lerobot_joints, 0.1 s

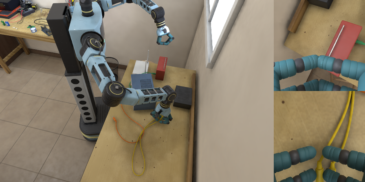R joints 56 70 -75 88 -109 81 61, 429 -464 16, -12 -18 -98, -74 67 -3, 6, tips 19 -11 109, 19 11 109, -19 12 110, -19 -12 110. L joints 98 33 -97 97 91 -55 68, 544 6 219, 30 -42 -85, -95 -11 -28, 0, tips 19 3 108, 19 -6 109, -19 -5 107, -19 4 107. Torso joints 706. Base. Camera 213 -986 946, 8 64 -77, 99 -11 2
{"right_j1.pos": 55.6, "right_j2.pos": 70.4, "right_j3.pos": -75.3, "right_j4.pos": 87.8, "right_j5.pos": -108.5, "right_j6.pos": 81.4, "right_j7.pos": 61.5, "right_grip.pos": 6, "right_thumb_x.pos": 18.6, "right_thumb_y.pos": -11.3, "right_thumb_z.pos": 108.9, "right_index_x.pos": 18.6, "right_index_y.pos": 11.3, "right_index_z.pos": 109.1, "right_middle_x.pos": -18.6, "right_middle_y.pos": 12.0, "right_middle_z.pos": 110.0, "right_ring_x.pos": -18.6, "right_ring_y.pos": -11.8, "right_ring_z.pos": 110.0, "left_j1.pos": 98.2, "left_j2.pos": 32.7, "left_j3.pos": -97.5, "left_j4.pos": 96.9, "left_j5.pos": 90.6, "left_j6.pos": -55.1, "left_j7.pos": 68.0, "left_grip.pos": 0, "left_thumb_x.pos": 18.6, "left_thumb_y.pos": 3.4, "left_thumb_z.pos": 107.8, "left_index_x.pos": 18.6, "left_index_y.pos": -5.8, "left_index_z.pos": 109.2, "left_middle_x.pos": -18.6, "left_middle_y.pos": -5.2, "left_middle_z.pos": 106.8, "left_ring_x.pos": -18.6, "left_ring_y.pos": 4.3, "left_ring_z.pos": 106.7, "t1.pos": 705.7, "forward.pos": 0.0, "left.pos": 0.0, "turn_left.pos": 0.0}

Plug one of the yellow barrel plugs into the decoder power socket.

{"right_j1.pos": 54.0, "right_j2.pos": 76.0, "right_j3.pos": -76.6, "right_j4.pos": 96.4, "right_j5.pos": -113.4, "right_j6.pos": 76.1, "right_j7.pos": 48.3, "right_grip.pos": 6, "right_thumb_x.pos": 18.6, "right_thumb_y.pos": -11.5, "right_thumb_z.pos": 109.0, "right_index_x.pos": 18.6, "right_index_y.pos": 11.5, "right_index_z.pos": 109.2, "right_middle_x.pos": -18.6, "right_middle_y.pos": 9.9, "right_middle_z.pos": 108.3, "right_ring_x.pos": -18.6, "right_ring_y.pos": -10.5, "right_ring_z.pos": 109.0, "left_j1.pos": 98.2, "left_j2.pos": 32.7, "left_j3.pos": -97.5, "left_j4.pos": 96.9, "left_j5.pos": 90.6, "left_j6.pos": -55.1, "left_j7.pos": 68.0, "left_grip.pos": 0, "left_thumb_x.pos": 18.6, "left_thumb_y.pos": -7.8, "left_thumb_z.pos": 98.2, "left_index_x.pos": 18.6, "left_index_y.pos": 12.0, "left_index_z.pos": 91.8, "left_middle_x.pos": -18.6, "left_middle_y.pos": 9.8, "left_middle_z.pos": 93.2, "left_ring_x.pos": -18.6, "left_ring_y.pos": -10.6, "left_ring_z.pos": 93.5, "t1.pos": 705.7, "forward.pos": 0.0, "left.pos": 0.0, "turn_left.pos": 0.0}
